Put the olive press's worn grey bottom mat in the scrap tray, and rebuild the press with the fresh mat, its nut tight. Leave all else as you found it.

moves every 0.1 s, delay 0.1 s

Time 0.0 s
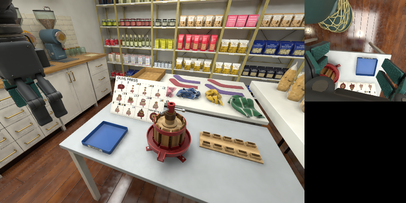C531 R434539310500600500415500553112e547465268 E532531

hold
Re497496494
Re492491483
Re488488477
Re487488476
Re486488475
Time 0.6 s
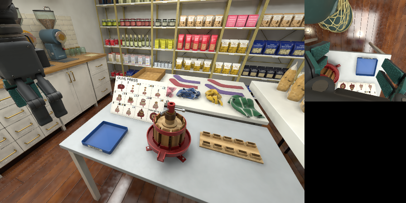C531 R434539310500600500416500554112e543461260 E532531

R500500500e486490476
Re488492480
hold
hold
hold
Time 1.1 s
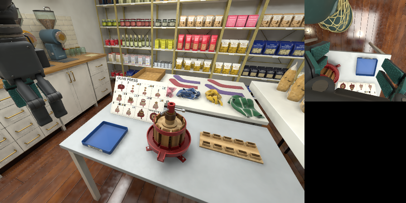C531 R434539310500600500416500553112e538457252 E532531

hold
hold
B500500502
B500500512
B500500528
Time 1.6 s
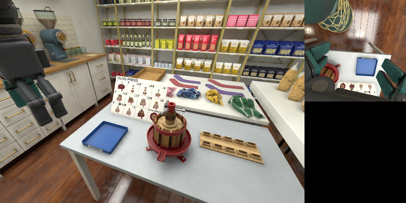C531 R434539310500600500416500553112e538457252 E532531

B500500544
R498500500 B500500557
B500500564
R499500499 B500500565
B500500560
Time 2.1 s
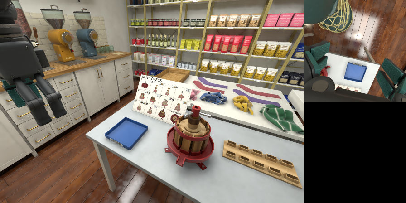C531 R434539309500600500415500553112e538457252 E532531

B500500552
R501500500 B500500537
B500500521
hold
R501500501
